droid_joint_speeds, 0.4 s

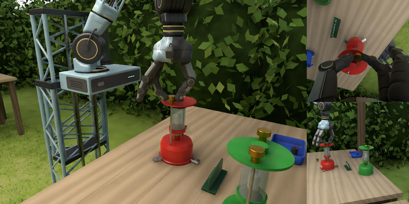R joints -37 27 -61 122 32 49 116, 562 -119 242, 0 1 -100, -93 -36 0, 18, tips 0 -23 175, 30 94 176, 0 19 177, -30 99 175. Torso joints 569. Camera 876 -686 426, -53 79 -31, 83 56 0

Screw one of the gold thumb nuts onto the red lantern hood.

[-0.12, 0.13, -0.20, 0.00, 0.20, 0.09, 0.78, 0.86, 0.000, -0.051, 0.019, 0.000, 0.003, 0.000, 0.000, 0.077, 0.037, 0.000, 0.000, 0.000, 0.000]
